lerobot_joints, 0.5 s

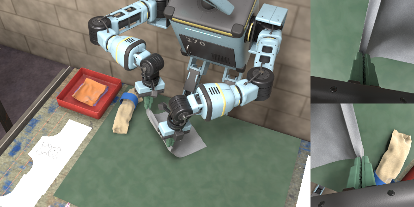R joints 124 28 -91 105 85 -91 27, 508 -99 957, 17 -5 -98, 75 -64 17, 2. L joints 123 14 -93 62 98 -81 -83, 640 64 957, 8 -16 -98, -75 64 -17, 2. Torso joints 394. Base. Camera 1402 426 2158, -58 -31 -75, -44 90 -3
{"right_j1.pos": 123.6, "right_j2.pos": 27.7, "right_j3.pos": -90.9, "right_j4.pos": 104.6, "right_j5.pos": 85.1, "right_j6.pos": -91.2, "right_j7.pos": 27.1, "right_grip.pos": 2, "left_j1.pos": 122.8, "left_j2.pos": 14.2, "left_j3.pos": -92.7, "left_j4.pos": 61.8, "left_j5.pos": 98.0, "left_j6.pos": -81.1, "left_j7.pos": -83.1, "left_grip.pos": 2, "t1.pos": 394.5, "forward.pos": 0.0, "left.pos": 0.0, "turn_left.pos": 0.0}

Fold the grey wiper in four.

{"right_j1.pos": 123.5, "right_j2.pos": 28.7, "right_j3.pos": -92.8, "right_j4.pos": 102.5, "right_j5.pos": 80.5, "right_j6.pos": -90.9, "right_j7.pos": 23.8, "right_grip.pos": 0, "left_j1.pos": 120.8, "left_j2.pos": 10.0, "left_j3.pos": -91.4, "left_j4.pos": 54.6, "left_j5.pos": 96.0, "left_j6.pos": -76.6, "left_j7.pos": -86.5, "left_grip.pos": 4, "t1.pos": 394.5, "forward.pos": 0.0, "left.pos": 0.0, "turn_left.pos": 0.0}
